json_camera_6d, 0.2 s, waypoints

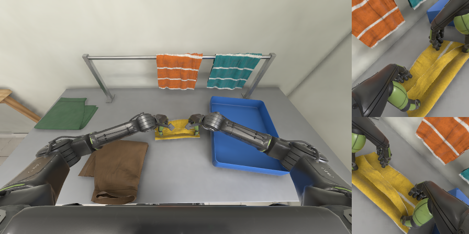R 100 68 701, -7 63 77, -27 -76 60, 59, tips 15 9 124, 21 83 126, 4 84 125, -13 83 122, -28 86 109. L -70 69 701, 6 63 78, -25 76 -59, 62, tips 15 -8 124, 21 -84 126, 5 -85 125, -13 -85 122, -28 -86 109. Base. Head 0 52. Camera 612, 0 -61 -79
{"right": {"position": [0.100, 0.068, 0.701], "rotation": [-0.961, 0.165, -0.224, -0.268, -0.755, 0.598], "gripper": 0.059, "thumb": [0.015, 0.009, 0.124], "index": [0.021, 0.083, 0.126], "middle": [0.004, 0.084, 0.125], "ring": [-0.013, 0.083, 0.122], "little": [-0.028, 0.086, 0.109]}, "left": {"position": [-0.070, 0.069, 0.701], "rotation": [0.965, 0.161, -0.207, -0.254, 0.763, -0.594], "gripper": 0.062, "thumb": [0.015, -0.008, 0.124], "index": [0.021, -0.084, 0.126], "middle": [0.005, -0.085, 0.125], "ring": [-0.013, -0.085, 0.122], "little": [-0.028, -0.086, 0.109]}, "base": [0.000, 0.000, 0.000], "head": [0.000, 0.908]}

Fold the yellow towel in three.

{"right": {"position": [0.101, 0.070, 0.700], "rotation": [-0.961, 0.164, -0.224, -0.268, -0.754, 0.600], "gripper": 0.073, "thumb": [0.015, 0.002, 0.124], "index": [0.021, 0.088, 0.126], "middle": [0.004, 0.094, 0.125], "ring": [-0.013, 0.088, 0.122], "little": [-0.028, 0.090, 0.109]}, "left": {"position": [-0.071, 0.071, 0.700], "rotation": [0.965, 0.161, -0.208, -0.255, 0.761, -0.597], "gripper": 0.070, "thumb": [0.015, -0.005, 0.124], "index": [0.021, -0.088, 0.125], "middle": [0.005, -0.094, 0.126], "ring": [-0.013, -0.089, 0.122], "little": [-0.027, -0.088, 0.110]}, "base": [0.000, 0.000, 0.000], "head": [0.001, 0.909]}
